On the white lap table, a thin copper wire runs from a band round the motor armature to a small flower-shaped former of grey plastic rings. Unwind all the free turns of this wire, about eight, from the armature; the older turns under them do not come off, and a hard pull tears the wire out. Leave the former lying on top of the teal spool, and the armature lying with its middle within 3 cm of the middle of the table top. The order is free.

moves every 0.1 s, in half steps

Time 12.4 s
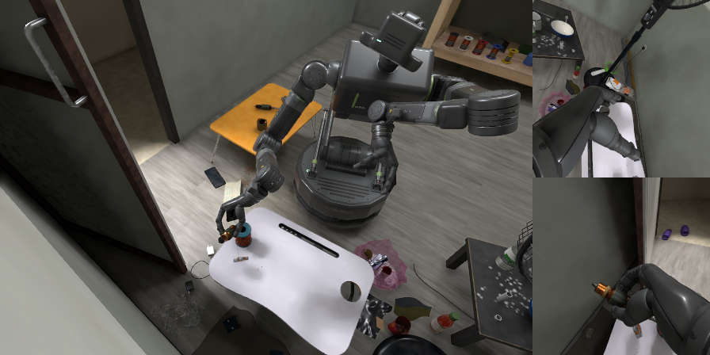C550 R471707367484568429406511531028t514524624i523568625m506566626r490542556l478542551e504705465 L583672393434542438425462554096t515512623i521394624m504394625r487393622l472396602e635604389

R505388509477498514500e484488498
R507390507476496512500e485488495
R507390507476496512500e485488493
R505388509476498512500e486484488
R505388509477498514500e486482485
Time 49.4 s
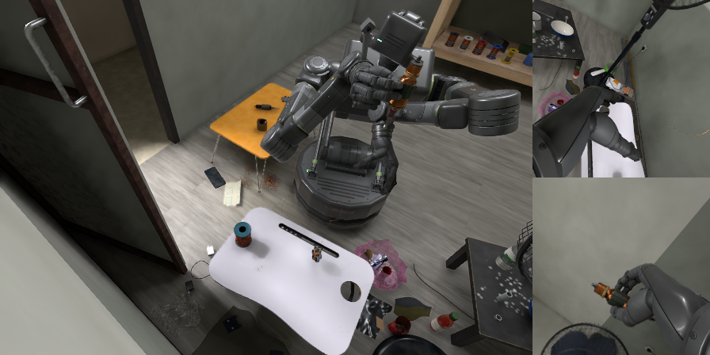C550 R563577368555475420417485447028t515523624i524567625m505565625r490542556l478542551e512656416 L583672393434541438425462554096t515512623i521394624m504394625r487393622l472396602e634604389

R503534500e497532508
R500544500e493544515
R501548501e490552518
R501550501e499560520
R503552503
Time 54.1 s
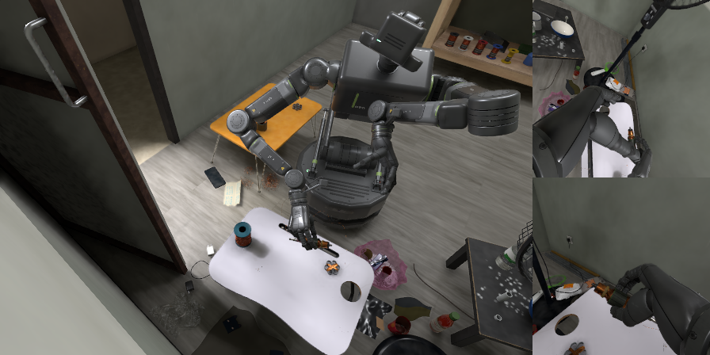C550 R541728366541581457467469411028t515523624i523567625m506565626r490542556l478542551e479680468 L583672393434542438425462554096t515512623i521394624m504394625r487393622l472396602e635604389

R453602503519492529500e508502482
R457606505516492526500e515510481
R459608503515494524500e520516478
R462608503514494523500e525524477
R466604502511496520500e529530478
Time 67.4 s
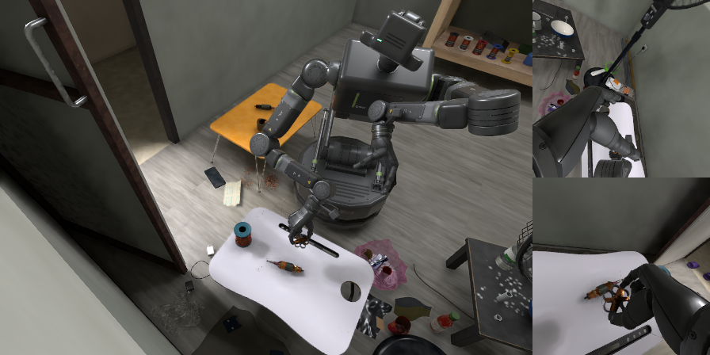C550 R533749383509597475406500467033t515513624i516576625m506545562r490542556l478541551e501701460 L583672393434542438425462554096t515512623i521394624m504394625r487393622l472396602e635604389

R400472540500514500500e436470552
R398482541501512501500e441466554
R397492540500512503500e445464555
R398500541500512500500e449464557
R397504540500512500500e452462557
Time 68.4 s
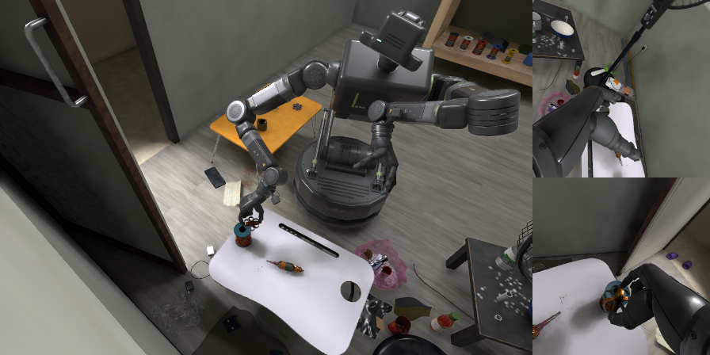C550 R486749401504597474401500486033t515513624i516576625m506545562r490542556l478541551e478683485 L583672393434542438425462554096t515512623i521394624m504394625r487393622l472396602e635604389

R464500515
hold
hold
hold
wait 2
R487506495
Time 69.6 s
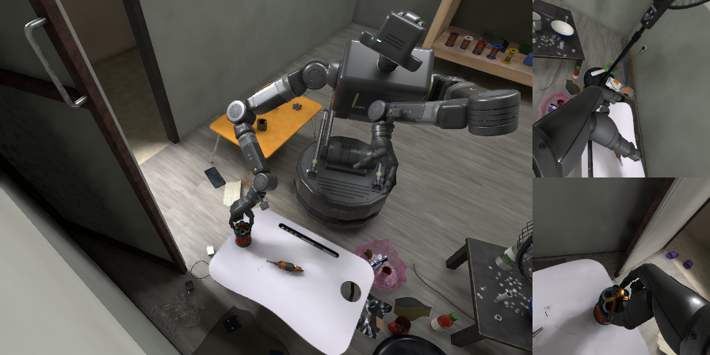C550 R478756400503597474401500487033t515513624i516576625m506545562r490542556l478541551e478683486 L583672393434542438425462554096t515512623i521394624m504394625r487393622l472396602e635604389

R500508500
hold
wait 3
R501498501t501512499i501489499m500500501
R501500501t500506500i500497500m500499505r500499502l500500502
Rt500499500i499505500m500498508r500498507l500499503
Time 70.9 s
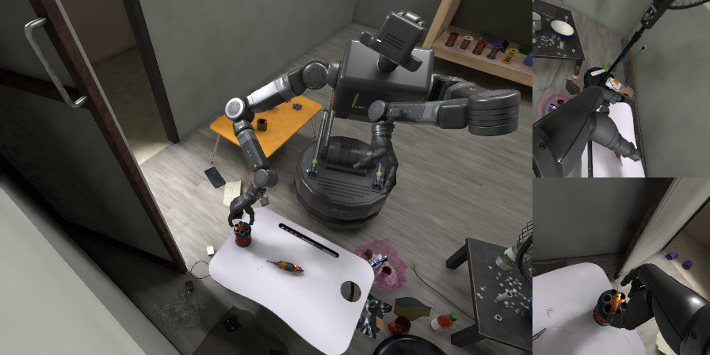C550 R478749400503596472401499487040t515509625i515585626m506543574r490541564l479539559e476681487 L583672393434542438425462554096t515512623i521394624m504394625r487393622l472396602e635604389

R504398507482500498500r500500502
R505396511477500497500r500500502
R508396514472500496500
R509400516468500495500
R509406519465500495500
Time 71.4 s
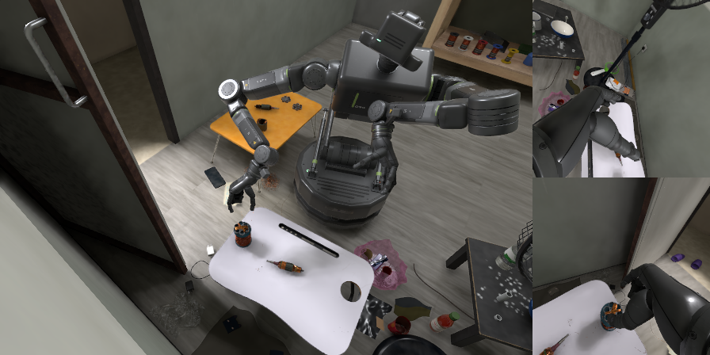C550 R479725402506588453401500488040t515509625i515584626m506543574r490541566l479539560e470667496 L583672393434541438425462554096t515512623i521394624m504394625r487393622l472396602e635604389

R509416519465500495500
R509432516469500496500
R510448513476500498500
R506470506486500500500
R503486503
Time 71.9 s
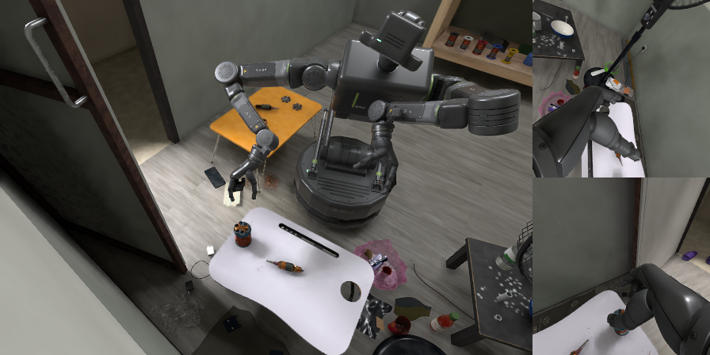C550 R481712404507577436401499488040t515509625i515584626m506543574r490541566l479539560e467653503 L583672393434542438425462554096t515512623i521394624m504394625r487393622l472396602e635604389

hold
R501496501
hold
hold
hold
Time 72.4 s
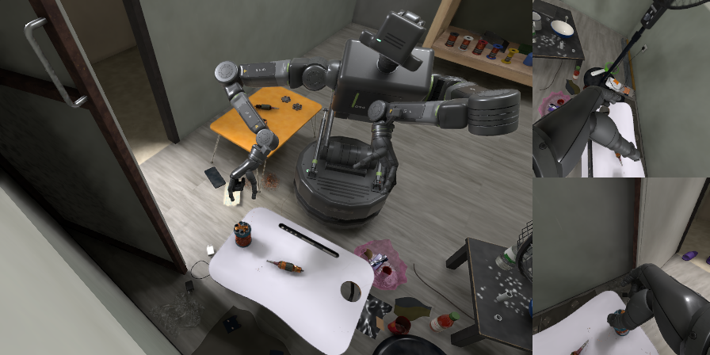C550 R481712404507577436401499488040t515509625i515584626m506543574r490541566l479539560e467652503 L583672393434542438425462554096t515512623i521394624m504394625r487393622l472396602e635604389

hold
hold
hold
hold
hold
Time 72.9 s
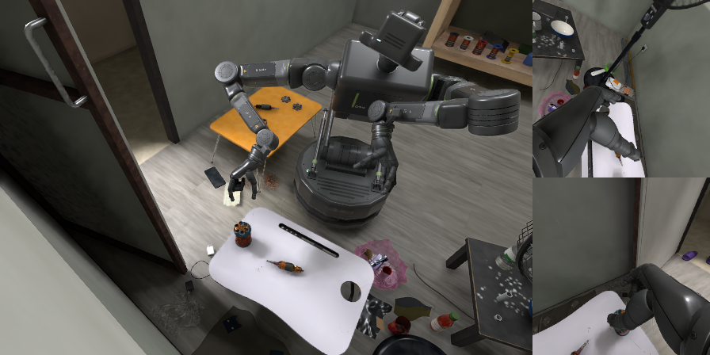C550 R481712404507577436401499488040t515509625i515584626m506543574r490541566l479539560e467653503 L583672393434542438425462554096t515512623i521394624m504394625r487393622l472396602e635604389

hold
hold
hold
hold
hold
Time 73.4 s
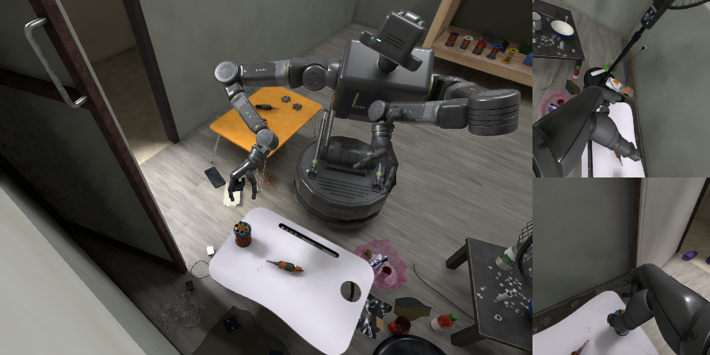C550 R481712404507577436401499488040t515509625i515584626m506543574r490541566l479539560e467653503 L583672393434542438425462554096t515512623i521394624m504394625r487393622l472396602e635604389

done
